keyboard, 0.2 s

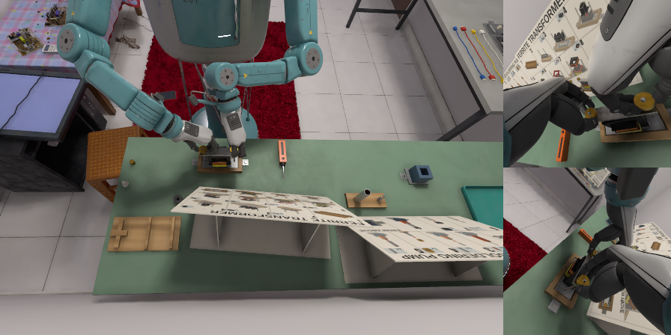R -115 659 369, -1 100 0, 100 1 -1, 17, tips 15 31 124, 24 63 125, 7 64 124. L -18 659 372, 0 100 0, -44 0 90, 16, tips 15 -32 124, 24 -63 125, 5 -63 124. Base. Camera 1558, 5 90 42, 100 -6 0

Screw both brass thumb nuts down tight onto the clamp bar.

R> a1 s1 e20 x16 thumb 0 2 -1 index 0 -2 -1 middle 0 -2 -1 L> e20 x16 thumb 0 -1 0 middle 0 1 0
